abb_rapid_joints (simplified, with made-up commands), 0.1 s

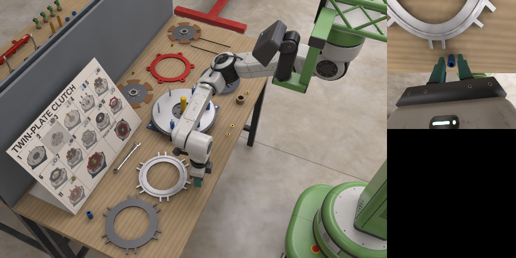R joints 3 66 -97 91 -114 84 81, 629 347 30, -1 0 -100, 19 -98 0, 30. Torso joints 498. Base. Camera 350 1010 1250, 26 -56 -79, -91 -42 0
MoveAbsJ [2.7,65.8,-97.0,91.3,-114.2,84.0,80.6], v10, fine, tool0;
g_MoveTo 30.4;
Set_torso [498.2];
Set_base [0.0,0.0,0.0];

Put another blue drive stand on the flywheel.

MoveAbsJ [2.4,66.0,-97.2,91.5,-114.7,84.1,81.2], v20, fine, tool0;
g_MoveTo 0.4;
Set_base [-0.1,0.0,0.0];
